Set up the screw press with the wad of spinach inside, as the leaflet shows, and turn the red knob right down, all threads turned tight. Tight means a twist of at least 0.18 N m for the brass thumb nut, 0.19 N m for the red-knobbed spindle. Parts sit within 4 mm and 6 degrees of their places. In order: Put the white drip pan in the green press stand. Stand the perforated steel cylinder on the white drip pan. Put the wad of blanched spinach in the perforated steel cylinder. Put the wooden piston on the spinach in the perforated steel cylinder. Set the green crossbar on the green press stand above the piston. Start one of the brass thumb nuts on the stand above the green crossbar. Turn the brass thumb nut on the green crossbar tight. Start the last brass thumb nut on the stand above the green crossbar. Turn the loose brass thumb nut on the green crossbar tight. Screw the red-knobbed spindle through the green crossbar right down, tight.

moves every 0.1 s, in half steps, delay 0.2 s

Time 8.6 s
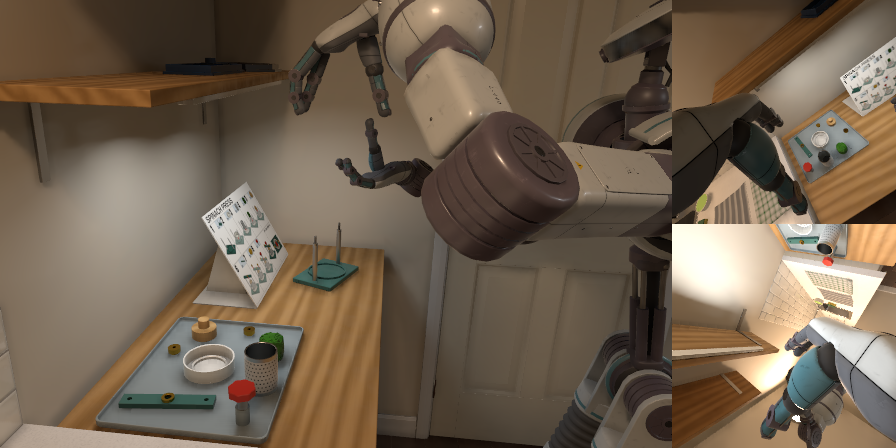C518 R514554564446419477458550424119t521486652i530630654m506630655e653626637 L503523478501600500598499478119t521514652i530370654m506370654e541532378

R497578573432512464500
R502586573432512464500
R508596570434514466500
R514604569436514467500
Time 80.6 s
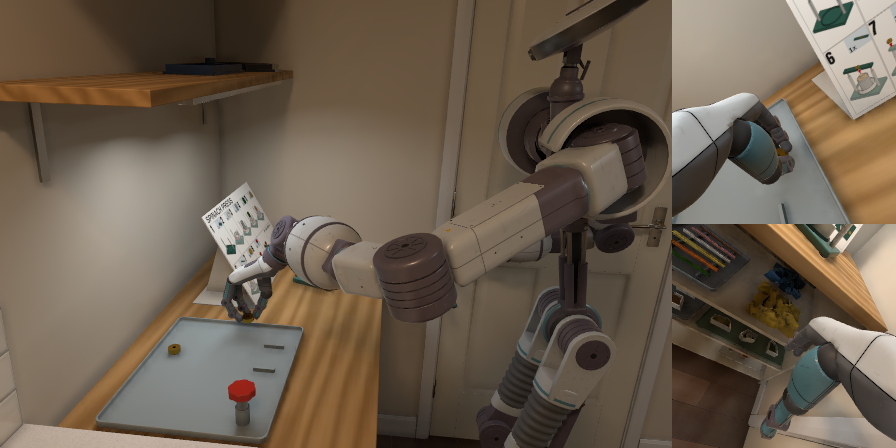C518 R590702653509599505403508524119t521486652i530630654m506630654e723628641 L450655547499600500599501485012t523459652i530433652m505420655e534583443

L543434584500504500500i500506498m501516493e472482542
L554458606499504497500t499482494i500505498m501513495e467496560
L554464613500504500500t499485495i500502499m501512495e467498572
L557470613500504500500t498488496i499500500e468498577
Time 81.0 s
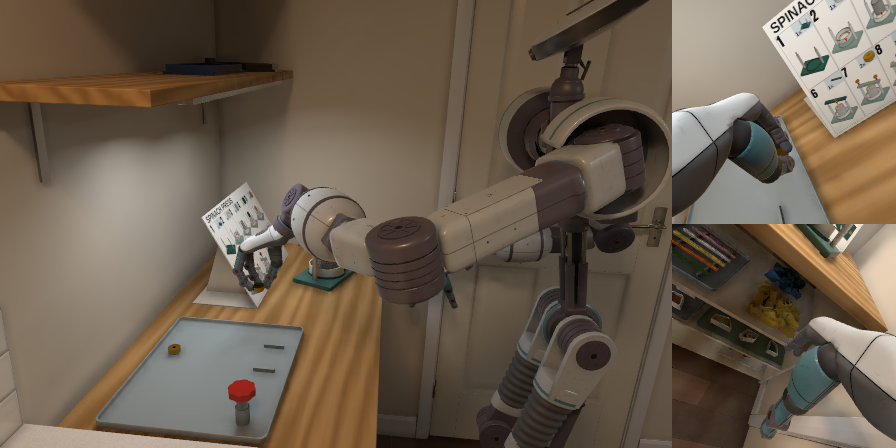C518 R590702653509599505403508524119t521486652i530630654m506630655e723628641 L458641562500600500598500483011t523459652i530433653m505420656e528579450

L558472611500504500500t498489496i500499500m501511495e470498581
L556470610498504499500t498490497e471498586
L556470610498504499500t498490497m501512495e473498590
L558470611500504500500t498487496i500502500m501515494e475496594
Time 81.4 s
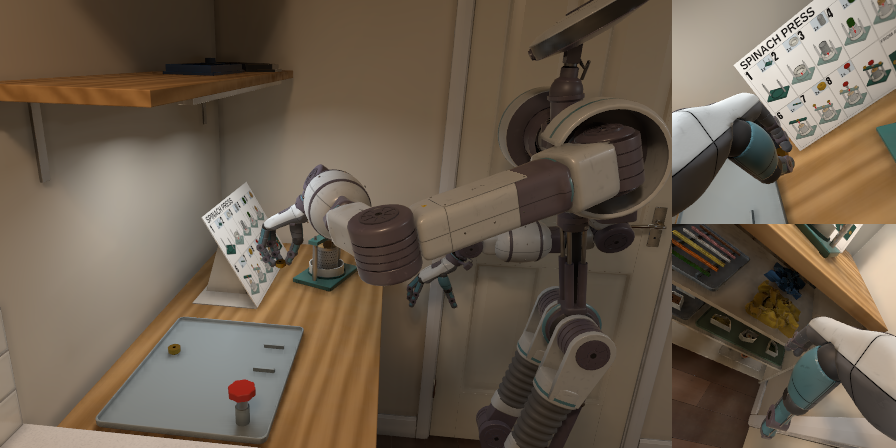C518 R590702653510599505403508524119t521486652i530630654m506630655e723628641 L471635586500600500598500480013t523459652i530432653m505420656e522579467

L558472611500504500500t498485495i499503499m501516493e480494598
L558472611500504500500e484494600
L556470610500504500500m502515494e489490603
L556472610500504500500i500501500e492490605
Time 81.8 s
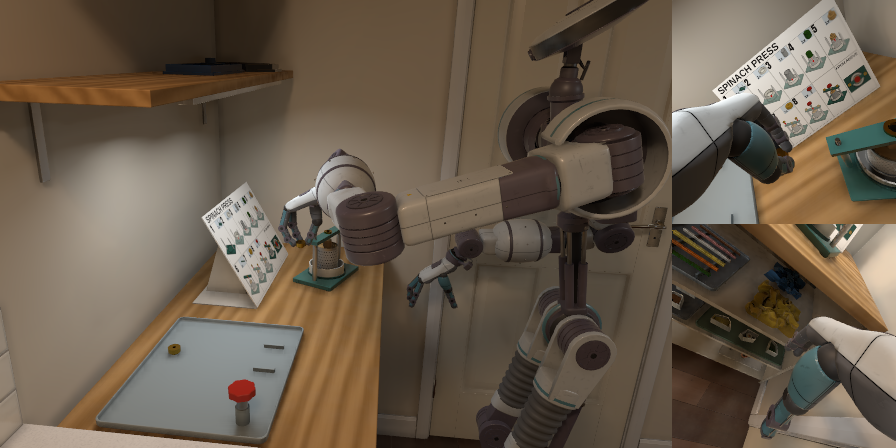C518 R590702653509599505403508524119t521486652i530630654m506630655e723628641 L483628609500600500597500477012t523459652i530433653m505421655e518578487

L555468612500504500500e498488607
L558472611500504500500e503488608
L558472611500504500500t498486496m501514495e507486608
L557472605500504500500i500501500e506464603
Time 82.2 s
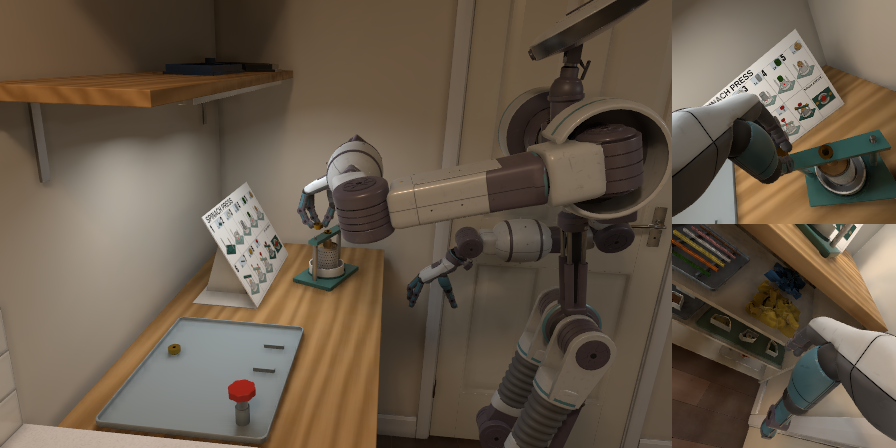C518 R590702653510599505403508524119t521486652i530630654m506630655e723628640 L495622633500600500597500474012t522459652i530433653m506420656e517575510

L551474597502504501500t497487496e507448594
L540488580t497488496i500499500m501513494e512464575
L530510559501502498500t497489497e515494556
L516528530501502498500t498490497i500498500
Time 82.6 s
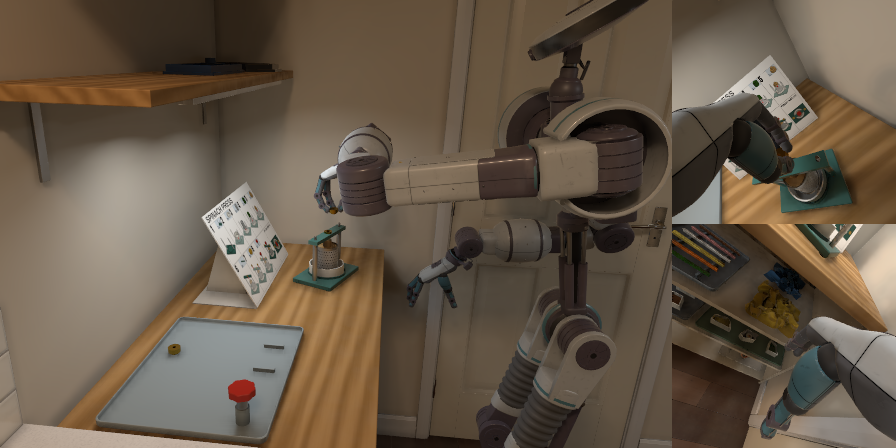C518 R590702653509599505403508524119t521486652i530630654m506630655e723628640 L505618653500600499596500472013t522459652i530433653m506420656e519568530

L503532509502502501500i500498501m501513495
L498524499t498488497i500499501m501515494
L499508497t497492498i500499501m501513495
Lm501512495
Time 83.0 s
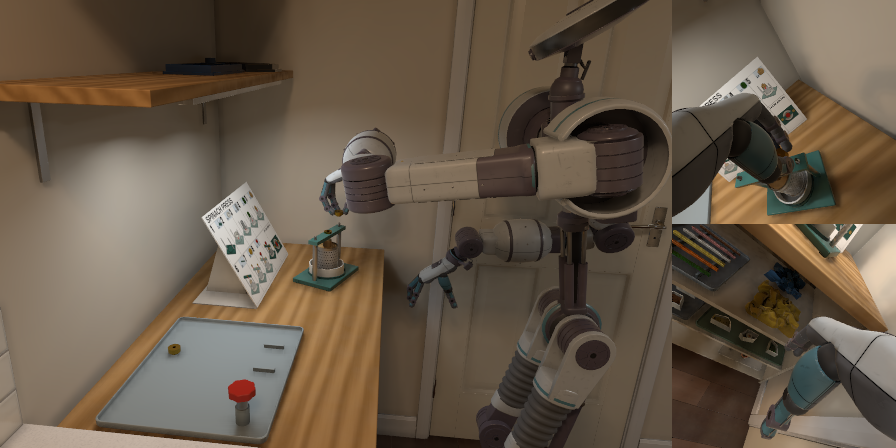C518 R590702653510599505403508524119t521486652i530630654m506630655e723628641 L507624657500600500596500471014t522460653i530431654m506420655e521571534

Lt498492497i500499500m500510496
L501502503t498493498i500498500m500509497
L502512508t498494498
L503522517t498492498i500499500m501511496
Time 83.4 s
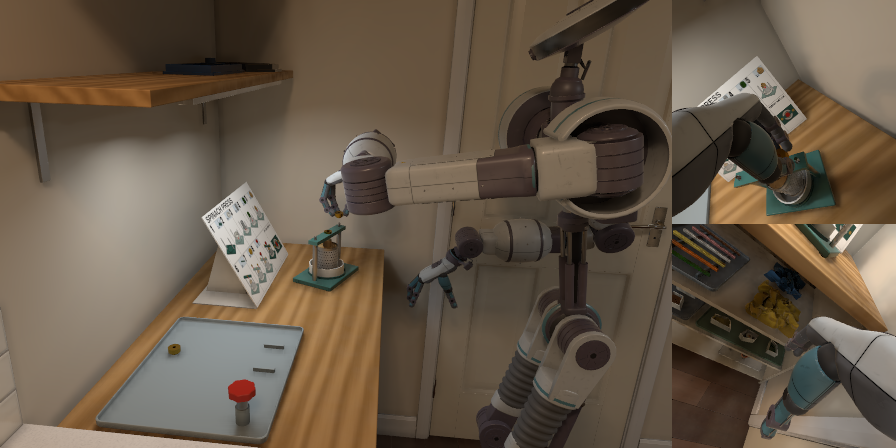C518 R590702653509599505403508524119t521486652i530630654m506630655e723628641 L507624658500600500596500471016t521461653i530430654m505421655e521571534

L503526517t498495499i500503499m501508497
L503522514m501508497
L502518508
L501514503t498493498
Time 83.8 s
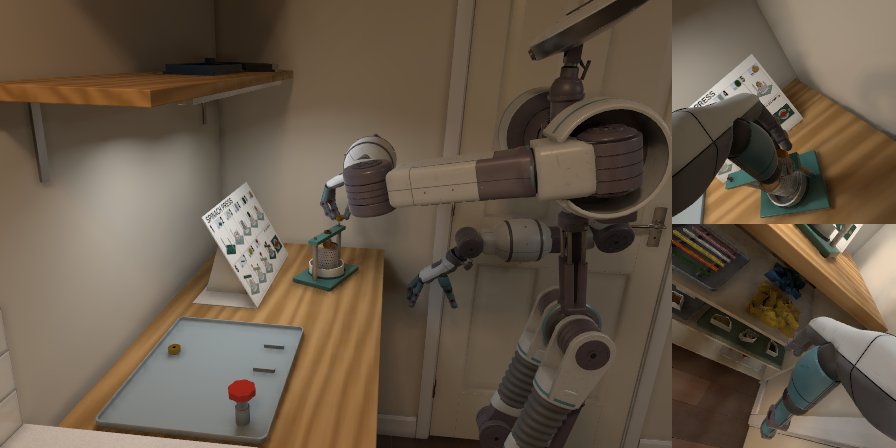C518 R590702653509599505403508524119t521486652i530630654m506630655e723628641 L508628661500600500596500471016t521463653i530431653m506422655e522574537

L500510500
L499512497t498492498
L499514497t498490497i499502499m500508497
L498514499500502500500t499487497i499503499m500509497e497500498
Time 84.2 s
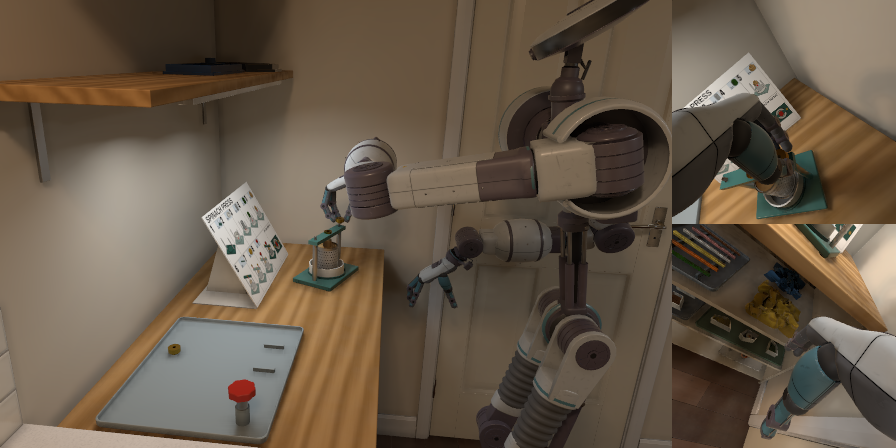C518 R590702653509599505403508524119t521486652i530630654m506630655e723628641 L508630661500600500596500471016t521463653i530432653m506422655e523575537

L499512497500510500500t499485496i500504499
L501510496498522499500t499482495i500506498m501510497
L502504497500544500500t499482494i500506497m501512495
L505500496500564500500t499487496i500503499m501512495e482490445
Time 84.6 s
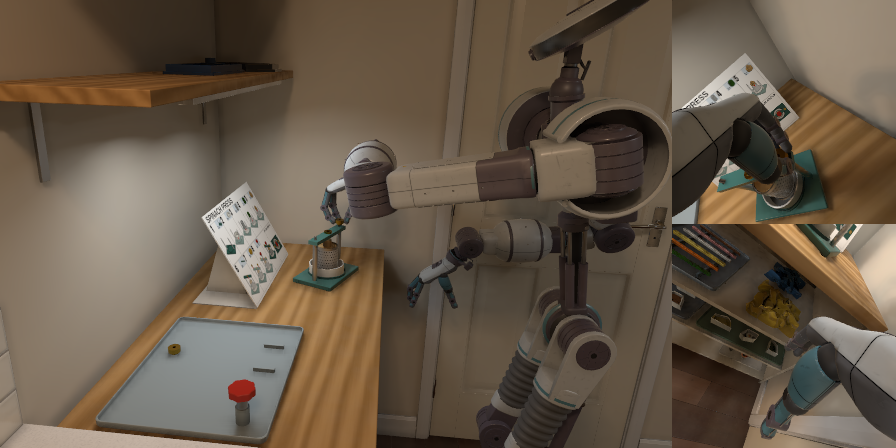C518 R590702653510599505403508524119t521486652i530630654m506630655e723628641 L508632661500600499593500463013t521460653i530433653m505421655e522574535

L506500494501576498500t499486496
L504500493501582498500t498487496m501513495e484486441
L503500492501582498500m501512495e486484450
L502500494501576498500
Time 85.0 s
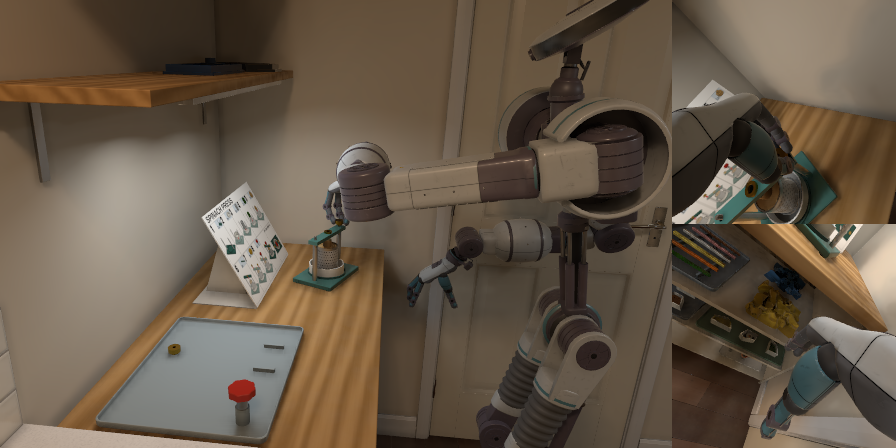C518 R590702653509599505403508524119t521486652i530630654m506630655e723628641 L510632660499600499563500422012t522460653i530434652m505421655e518572524

L501500496501548498500t498489497i499501500
hold
hold
L499500502501500498500t497490497i500500499m502511496
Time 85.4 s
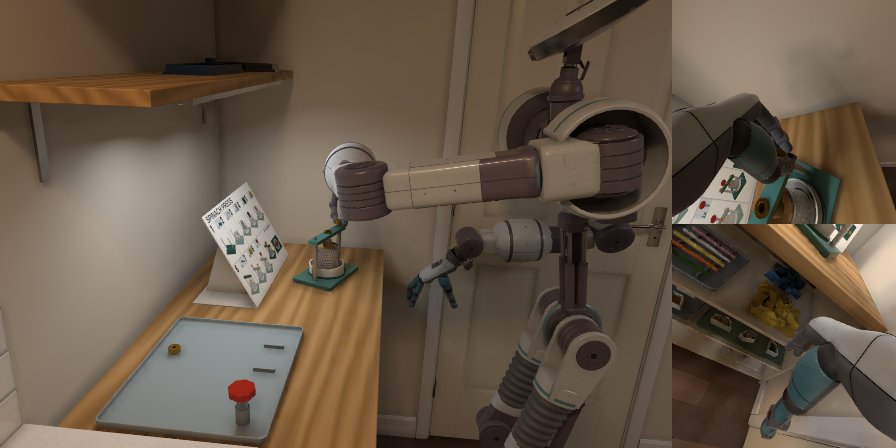C518 R590702653509599505403508524119t521486652i530630654m506630655e723628641 L510632659499600500531500405013t522460653i529434653m505421655e517570520

hold
Lt498493498i500499500m501508497
L500500500t499497500i500500501m500503499
Lt500499500m499500500
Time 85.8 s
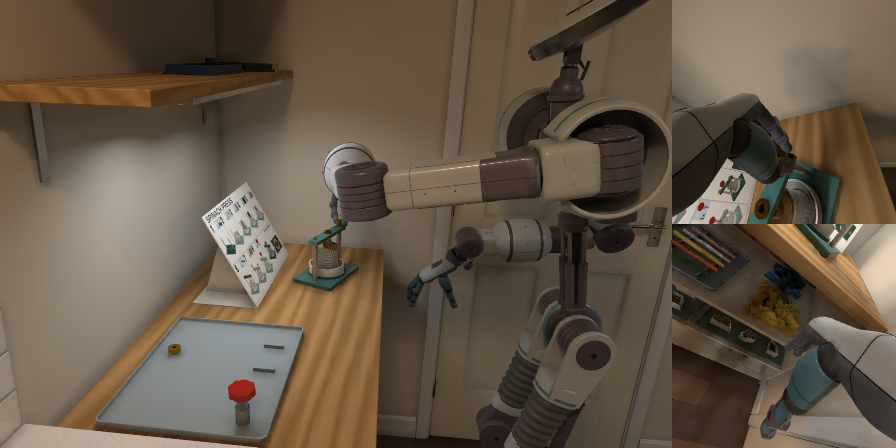C518 R590702653509599505403508524119t521486652i530630654m506630655e723628641 L510632659500600500532500405014t521462653i530433653m505421656e517571519

L498500499502500501500t500500499i500499500m500499500
L497500498504500501500t500500499
L494500498508500503500t500501500i500498500m500499500
L492498497512500503500t500503500i500496500m500497499
L489496498516500506500t499507500i500488501m500494499
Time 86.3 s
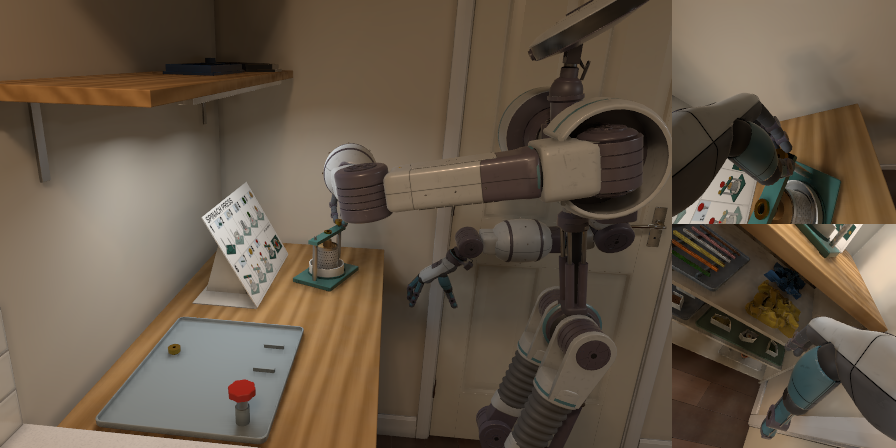C518 R590702653509599505403508524119t521486652i530630654m506630655e723628641 L510632659499600503531503405017t522463653i530432653m505420656e517572518

L485496497516500506500t499511500i500479501m500492499
L473496501509500504500t499511500i499478501m501494500
L463500509i500490501m501498500
L463500519t500501500i500500501e501490517
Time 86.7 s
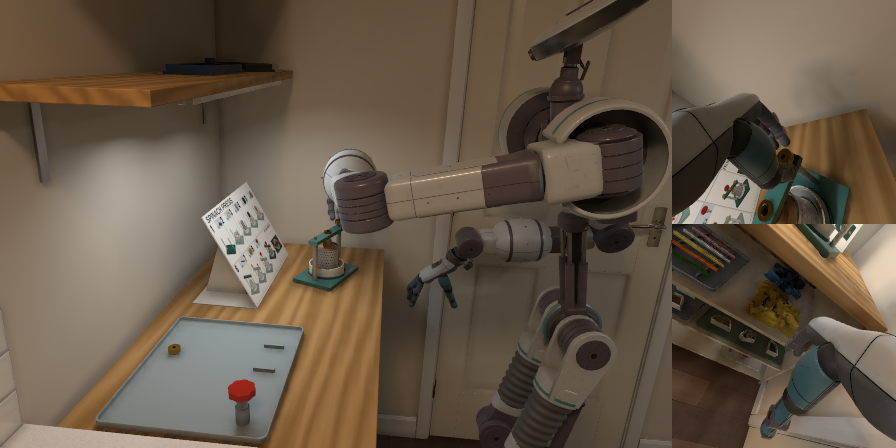C518 R590702653509599505403508524119t521486652i530630654m506630655e723628641 L506631659496599512531513406042t521474653i530412654m505412655e517575513

L475502527t500497500e502490526
L488500533t501495500e505494532
L497500537t502494500e506500535
L512500537t503493500e507502533
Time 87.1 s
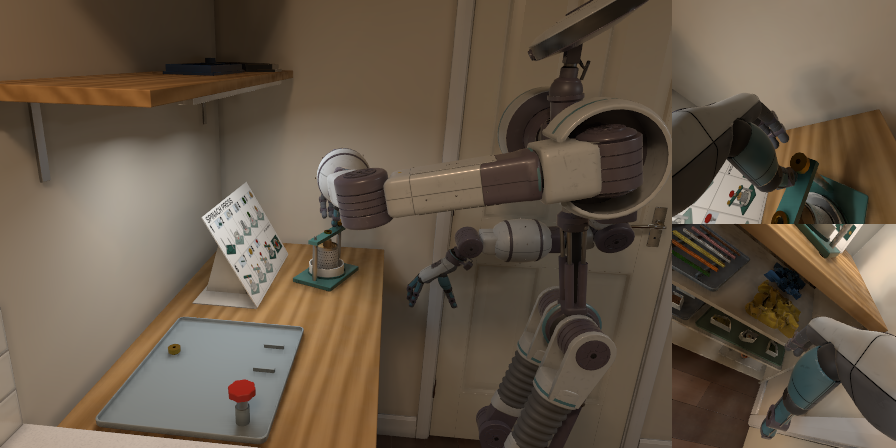C518 R590702653509599505403508524119t521486652i530630654m506630655e723628641 L500631664496599512531513406045t519477653i530412655m506412655e517573518

L527500532e507504526
L540500519502500501500t507496501e504506512
L547502502t508499501e501508496
L541504482t508504501
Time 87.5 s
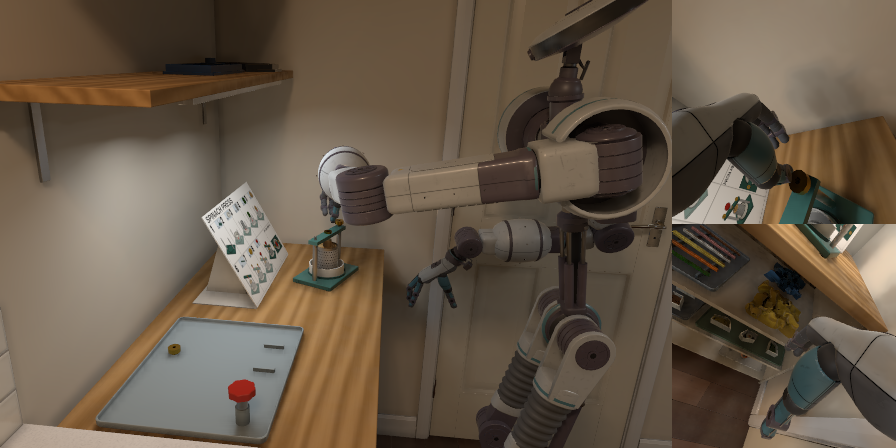C518 R590702653510599505403508524119t521486652i530630654m506630655e723628641 L503631670495599513530514406034t517466652i530412655m506412655e518573524

L527502467t505507501
L511502462t502508501
L501500462t499506501
L487500465t497505501
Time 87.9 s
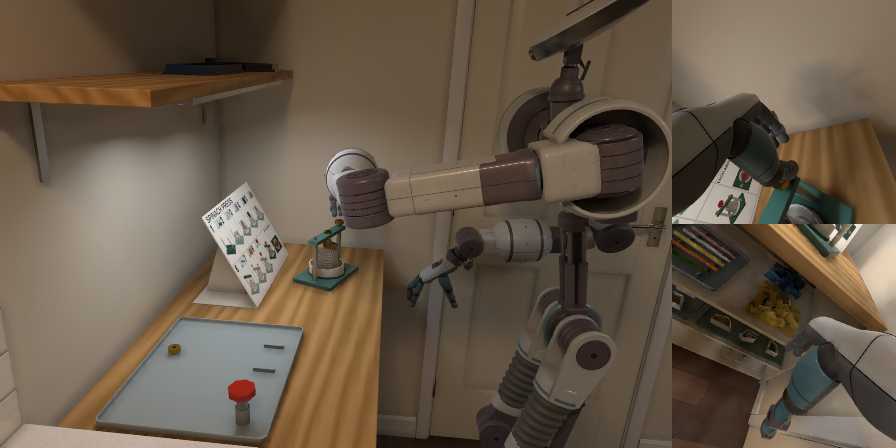C518 R590702653509599505403508524119t521486652i530630654m506630655e723628641 L510631665495599513531514406038t527470653i530412655m506412655e518575519

L477500473t496503500
L468500486t496501500
L466500501t497499499
L468500515t498498499e501488517
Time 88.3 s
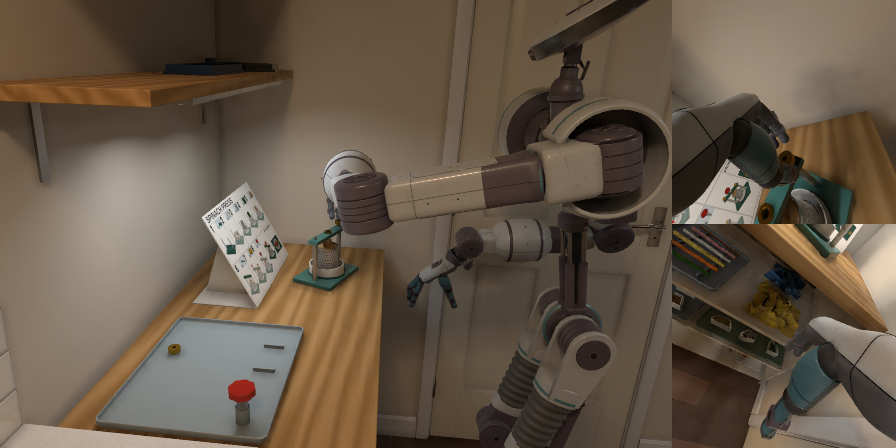C518 R590702653509599505403508524119t521486652i530630654m506630655e723628641 L506631660495599513531514406043t523475654i530412655m506412655e517575513

L477500528t499497499e503488528
L487500534
L499502538t501495500
L513502538
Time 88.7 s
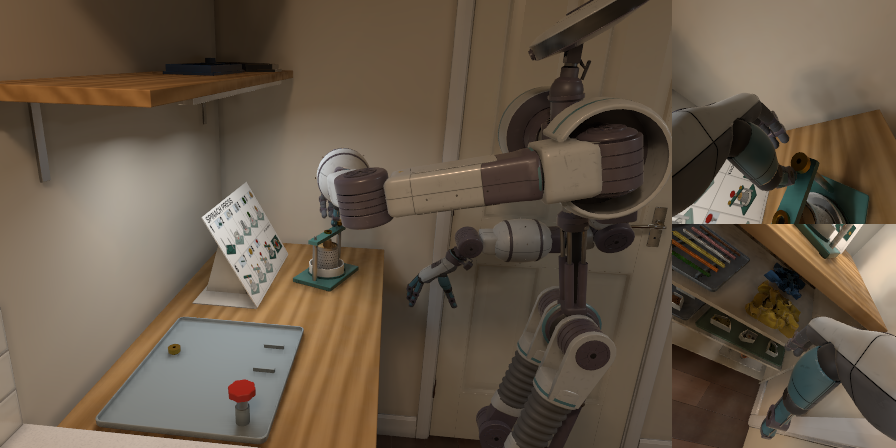C518 R590702653509599505403508524119t521486652i530630654m506630655e723628641 L500631664495599513531514406043t519475653i530412655m506412655e517573518

L527500532t504495500
L540502519t506497500
L547502502t507500501
L541502482t507505501
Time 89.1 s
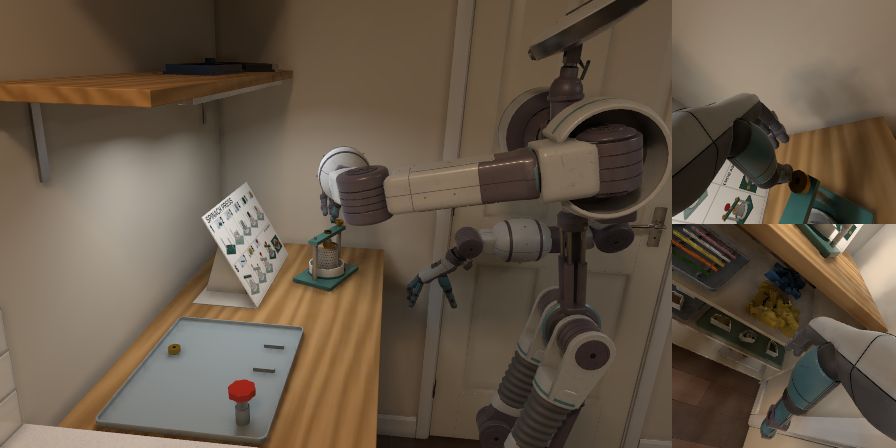C518 R590702653510599505403508524119t521486652i530630654m506630655e723628641 L503631670495599513530514406034t517466652i530412655m506412655e519574524

L527502467t505508501e492502468
L511502462t502509501e491498463
L499502461t499509501
L486502464t497506501
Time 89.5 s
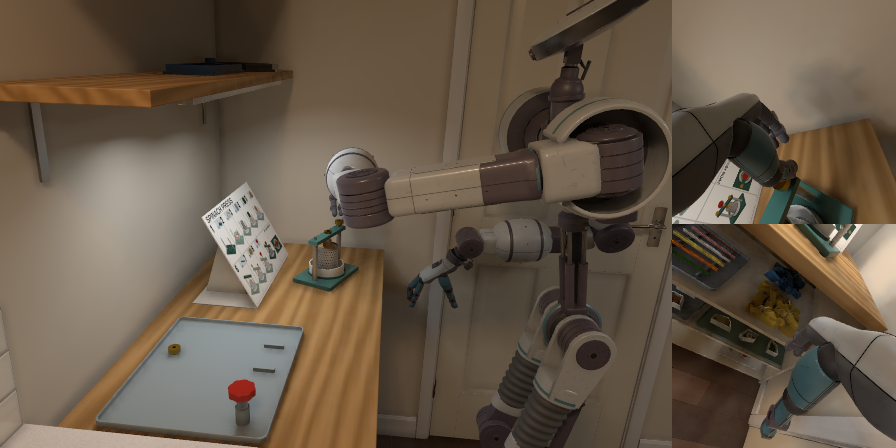C518 R590702653509599505403508524119t521486652i530630654m506630655e723628641 L510631666495599513531514406038t526469653i530412655m506412655e518574519

L481502471t496503500
L485502483t496501500
Lt498498500
L500500500t499497500
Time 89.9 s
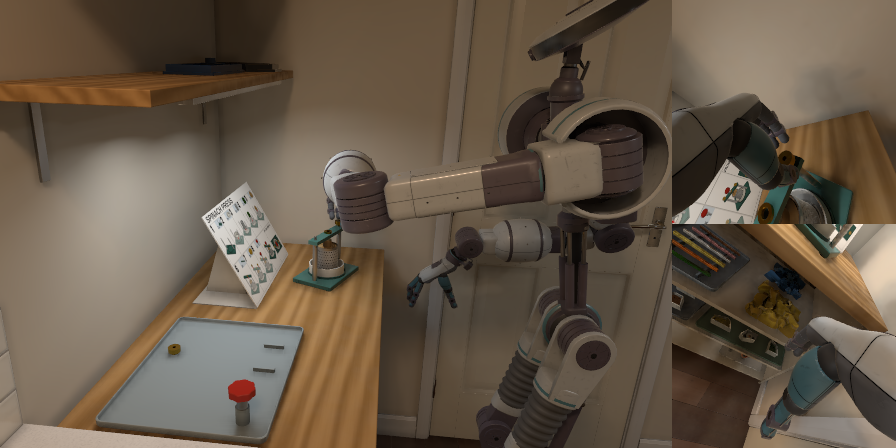C518 R590702653509599505403508524119t521486652i530630654m506630655e723628641 L507631660495599513531514406044t523476654i530412655m506412655e517575513

hold
L500500500498494499500
L505498496490466493500
L509498494482436491500e505492547
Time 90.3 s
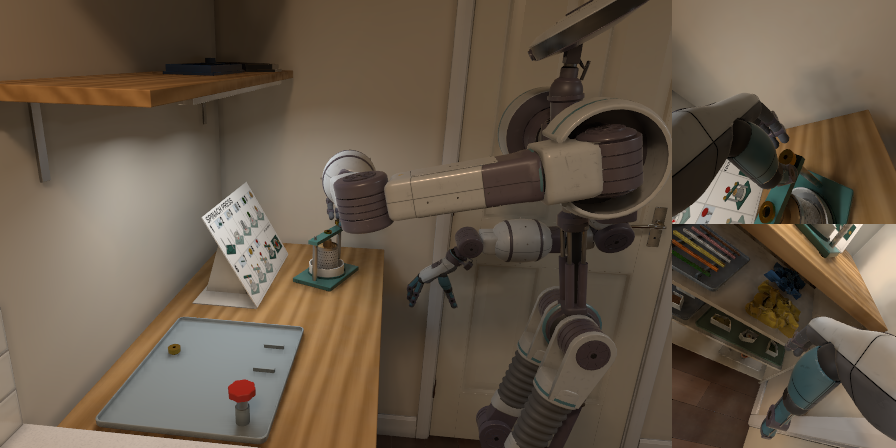C518 R590702653509599505403508524119t521486652i530630654m506630655e723628641 L507631660495599513532514406041t522473654i530412655m506412655e517575513

L507498500483418489500e510492564
L501498503488412492500
L499500504493412496500
L499500502497416501500e521510577
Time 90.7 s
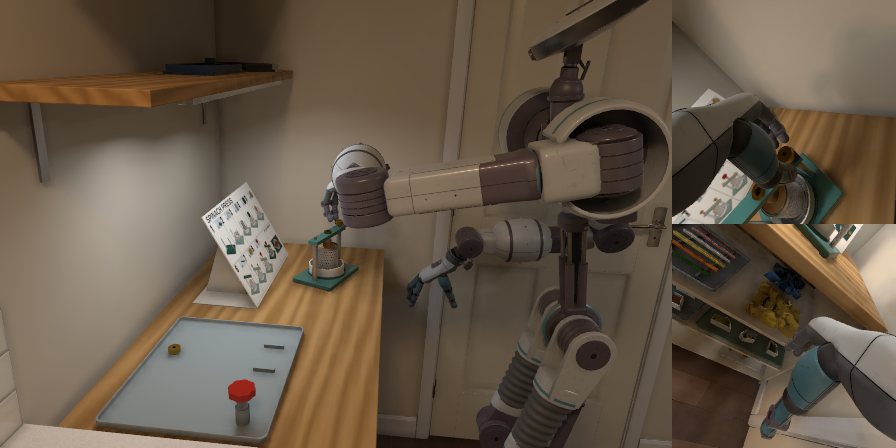C518 R590702653509599505403508524119t521486652i530630654m506630655e723628641 L508631658501600501576500435041t522473654i530412655m506412655e519575524

L500500500499444502500
L500500500498476503500
hold
hold
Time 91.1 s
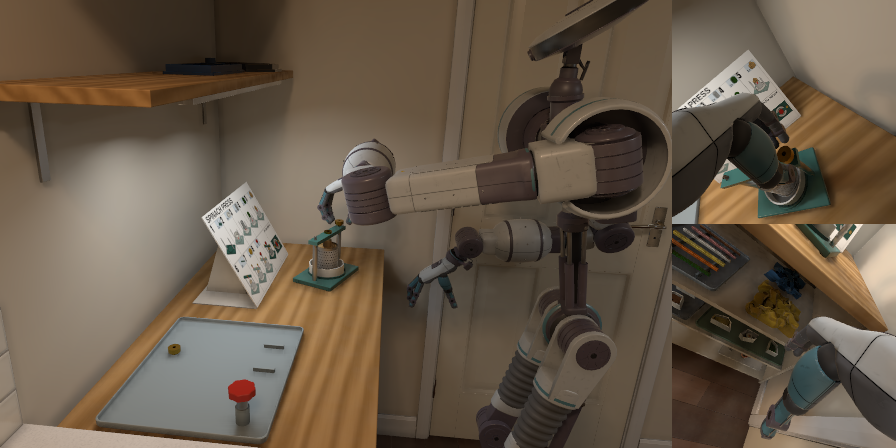C518 R590702653509599505403508524119t521486652i530630654m506630655e723628641 L508631659500600501596500471041t522473654i530412655m506412655e522577534

hold
hold
L502502501500502500500t500496500i500504500m500504500
Lt500492500i500508500m500507500
L500502500t500490500i500511500m500510500
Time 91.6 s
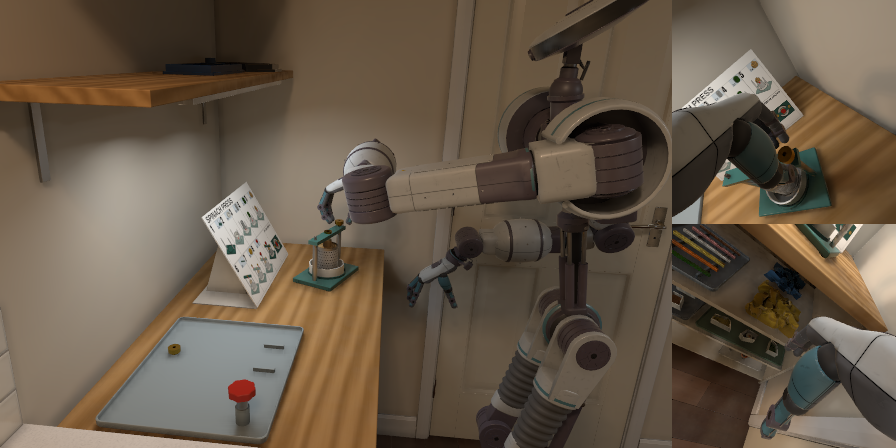C518 R590702653509599505403508524119t521486652i530630654m506630655e723628641 L508631659500600500596500471039t522472654i530413655m506413655e522576535

L498502499500502500500t500490500i500507500m500506500
Lt500495500i500502500m500506500
L500504500500504500500t500495498i500506498m500502499
L500504500500508500500t501484495i500514496m500505498
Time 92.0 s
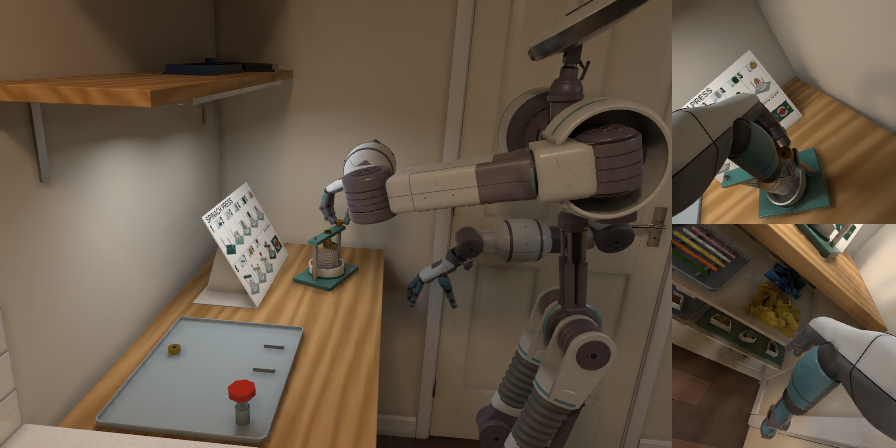C518 R590702653509599505403508524119t521486652i530630654m506630655e723628641 L508631659500600500595500470022t522463654i530420656m506422655e522576535

L500504500500516500500t502476492i500519494m500507497
L500504500500534500500t502473490i499520493m501508496
L501504498500552500500t502472490e487488455
L499502497500562500500t503473490m501507497
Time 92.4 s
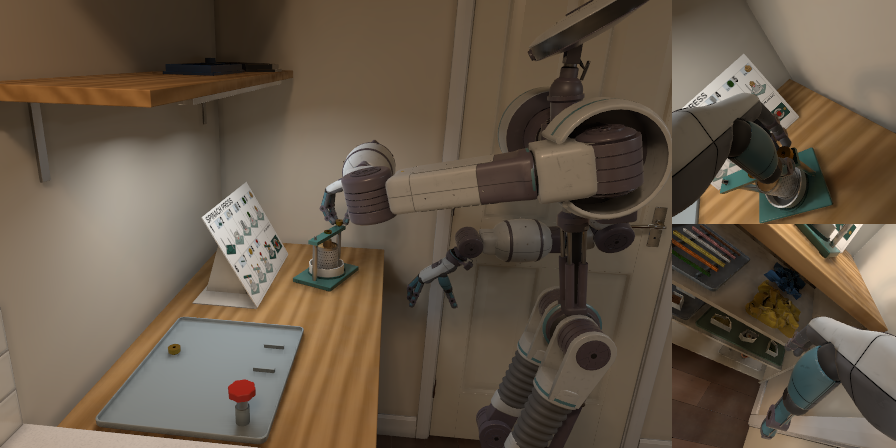C518 R590702653509599505403508524119t521486652i530630654m506630655e723628641 L508631659499600500590500457018t522462653i530423655m505424654e521576531

L498502499501564498500i499519493
L498502499501562498500m500508497
L498502499501562498500
L498502499500564500500e491486474
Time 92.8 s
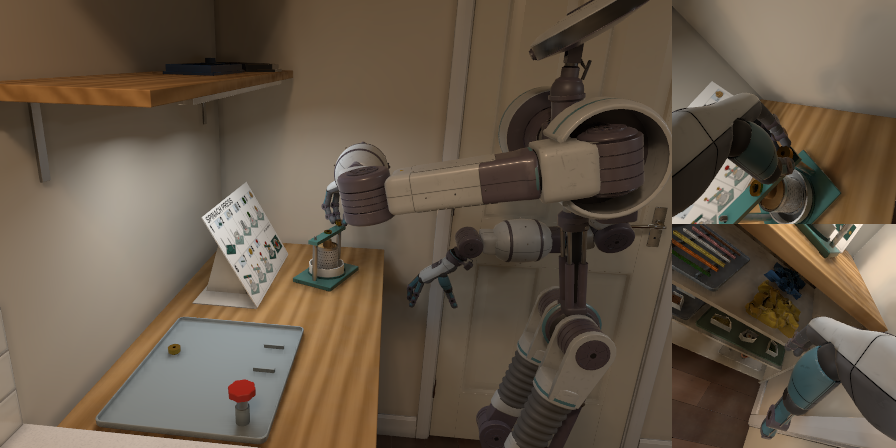C518 R590702653509599505403508524119t521486652i530630654m506630655e723628641 L508632658499600500563500422018t522461653i530423655m505423654e518574522

L497502501500560500500
L497502501501538498500
hold
hold
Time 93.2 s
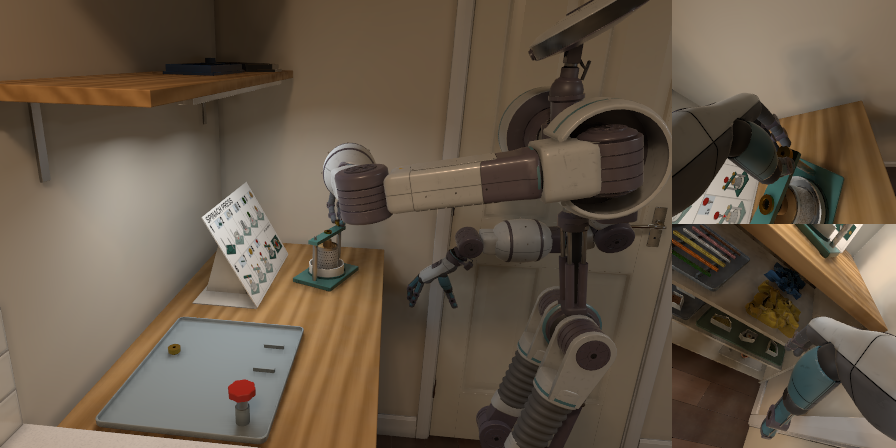C518 R590702653509599505403508524119t521486652i530630654m506630655e723628641 L508632658499600500529500404018t522461653i530423655m505424654e517572518

hold
L499498502t501474491
L499494502
L499494502t501477492i499517494m501506498
Lt501476492
Lt501475491
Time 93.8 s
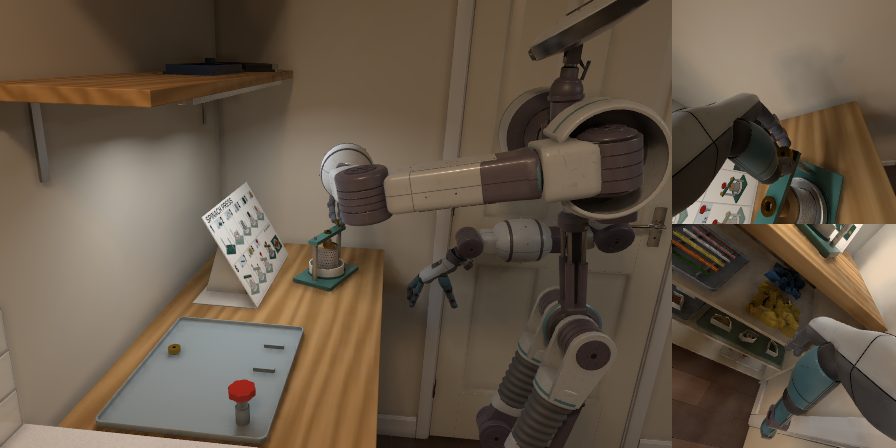C518 R590702653509599505403508524119t521486652i530630654m506630655e723628641 L508631658500600500528500404018t522462653i530423655m505424654e517572518

L499494502
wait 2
Lt500488497i500509498m501503499
Lt500499500i500501500m500501500
L499494502502500501500t500501500i500499500m500499500
L501496503503500502500
L501498503508500503500t500499499i500499499m500499499
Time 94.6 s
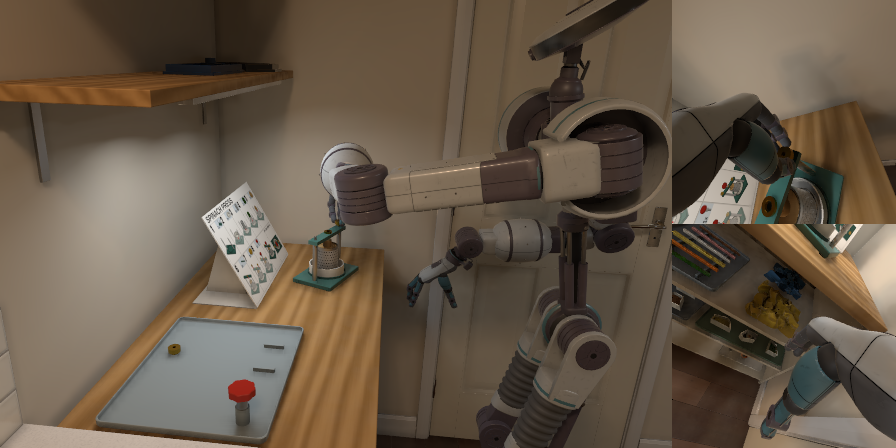C518 R590702653509599505403508524119t521486652i530630654m506630655e723628641 L508631658500600501528501404022t522464654i530422655m505423654e517572518

L501502503512500503500t500499500m500498500
L502502504517500504500t500502499i500495500m500495500
L499502504517500504500t500506499i500492500m500491500
L481502507t500507499i500492500m500492500
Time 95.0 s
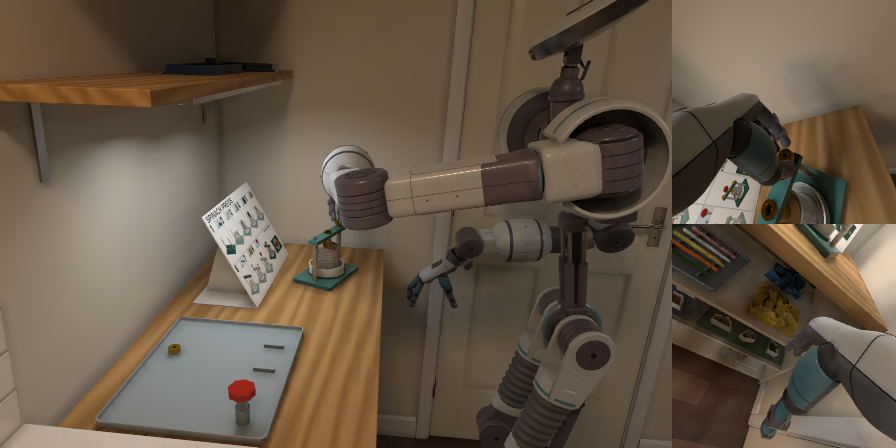C518 R590702653509599505403508524119t521486652i530630654m506630655e723628641 L508631659497600509528509404028t522468654i530420654m505420654e517575515

L463502512e500496507
L462502520502500501500t499503500e501490520
L473502530t499498500
L487500534t500497500
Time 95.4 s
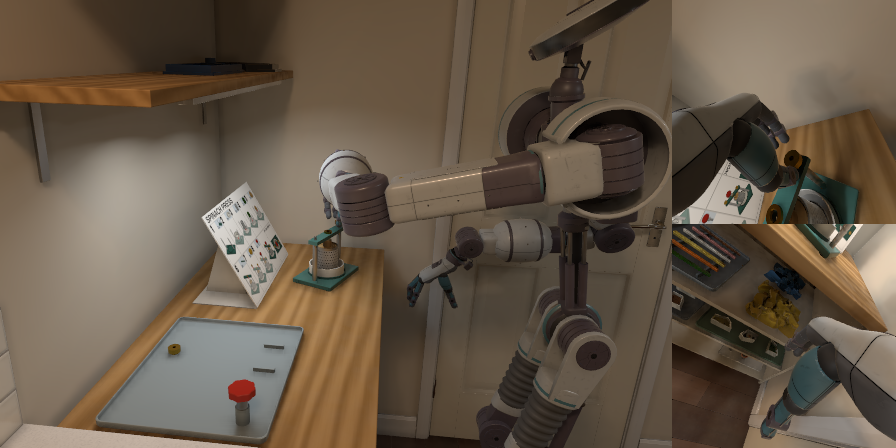C518 R590702653509599505403508524119t521486652i530630654m506630655e723628641 L502631662496599513528514405045t521478653i530412654m505412654e518576515

L499500538500500500500t501493500
L515500539t503492500
L528500533t505492500
L539500517t507495500
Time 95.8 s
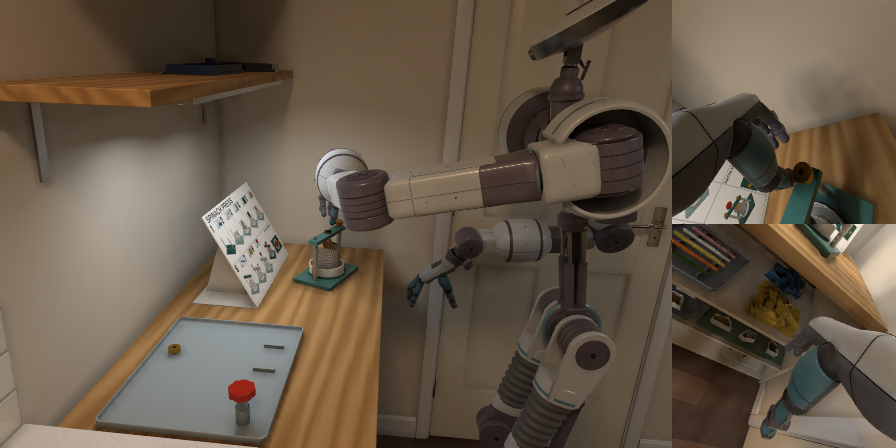C518 R590702653510599505403508524119t521486652i530630654m506630655e723628641 L501631669496599513527514405042t516475653i530412654m505412654e519576522

L544502498
L538502480t505502501e496502478
L524502468t503504501
L508500462t500503500
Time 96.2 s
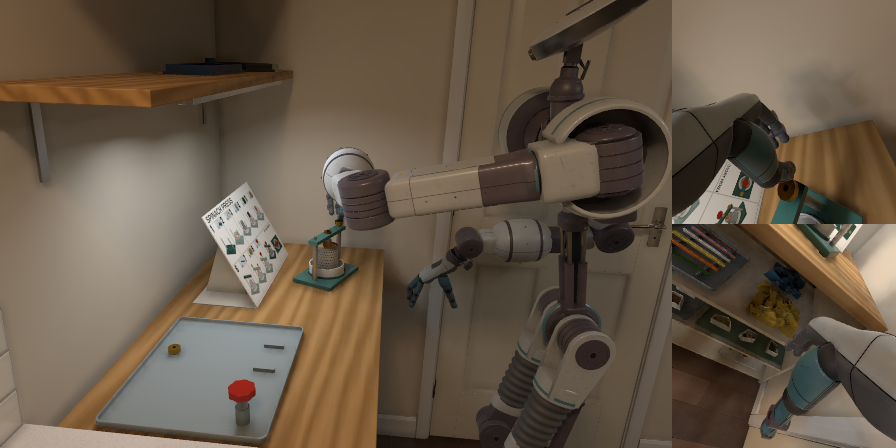C518 R590702653509599505403508524119t521486652i530630654m506630655e723628641 L509631670496599513527514405036t523469653i530412654m505412654e519576522

L500502464t497505500
L486502467t495506500
L474502471t495506501
L463502483t494504501
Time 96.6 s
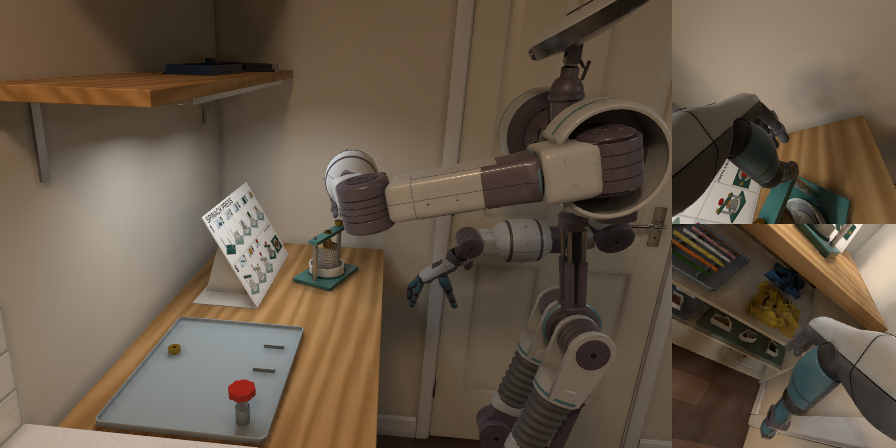C518 R590702653509599505403508524119t521486652i530630654m506630655e723628641 L510631663496599514528514405039t526471653i530412654m505412654e518577515

L460500499t494501500
L468500519t496499500
L477500528t498498500
L489500534t501497500e503492536
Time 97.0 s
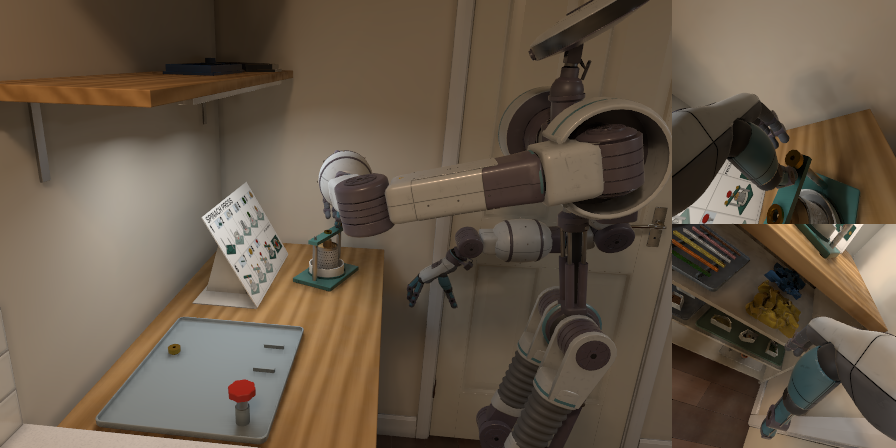C518 R590702653509599505403508524119t521486652i530630654m506630655e723628641 L502631662496599513528514405044t519476653i530412654m505412654e518576515

L497500537e504492537
L514500536t504495499
L526500529t504496499
L538500516t506497500
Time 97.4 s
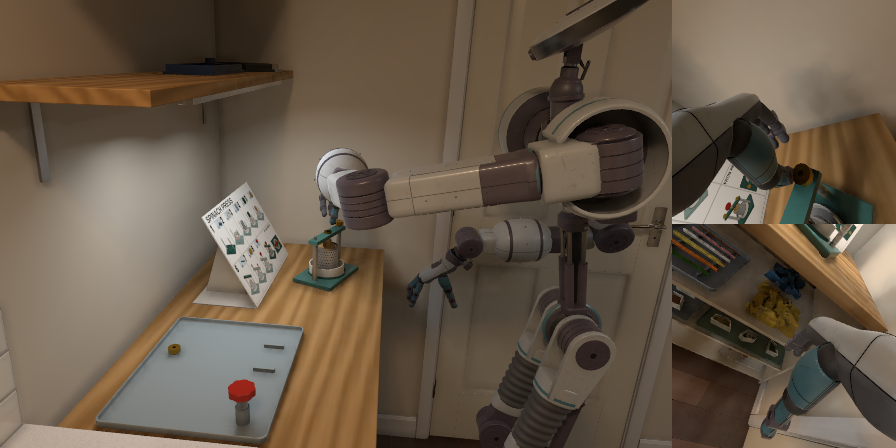C518 R590702653509599505403508524119t521486652i530630654m506630655e723628641 L501631669496599513527514405041t517473653i530412654m505412654e519575522

L542500499t507500501
L535502480t506503501
L524502468t504505501
L510500463t499503500
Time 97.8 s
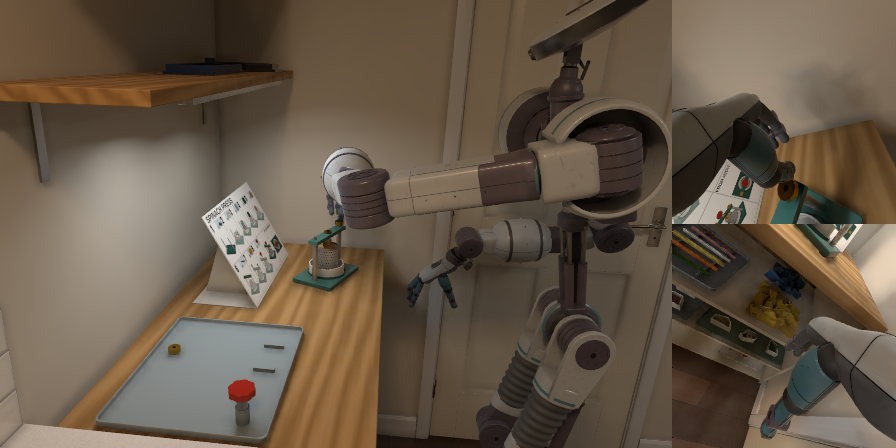C518 R590702653509599505403508524119t521486652i530630654m506630655e723628641 L509631670496599513527514405037t524469653i530412654m505412654e519576523

L500502464t497505500e493496464
L485502466t496504500
L477500473t495503500
L481500482
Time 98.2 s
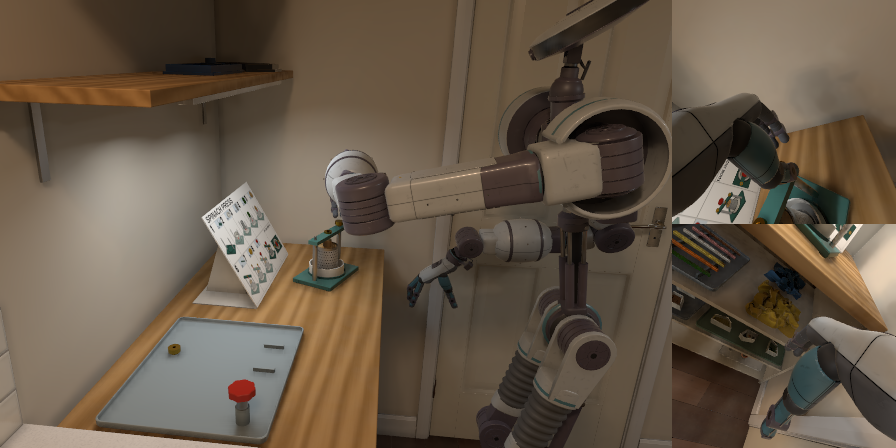C518 R590702653509599505403508524119t521486652i530630654m506630655e723628641 L509631663496599514528514405040t525472653i530412654m505412654e518576515

L490500493t494500500
Lt496499500
Lt500498500
Lt502498500
